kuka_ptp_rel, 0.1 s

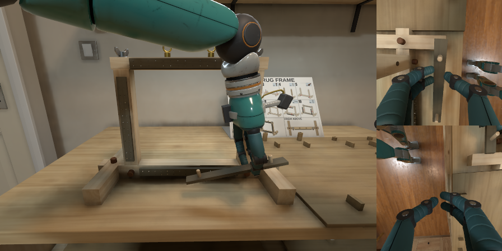R joints 77 86 -59 124 96 -87 58, 381 -287 162, 0 0 -100, 100 0 0, 3, tips 0 -10 146, 12 10 146, -12 10 146. L joints 102 17 -84 66 95 -67 68, 507 -132 92, 5 -22 -97, -100 1 -5, 17, tips 0 17 145, 12 -17 146, -12 -17 147. Torso joints 466. Base. Head 0 16. Camera 201 0 262, 96 0 -28, 0 -100 0

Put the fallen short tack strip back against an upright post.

R: GRIP(3.1)
L: PTP_REL {A1 0.01, A2 0.10, A3 0.03, A4 0.11, A5 0.00, A6 -0.03, A7 0.02}
L: GRIP(2.4)
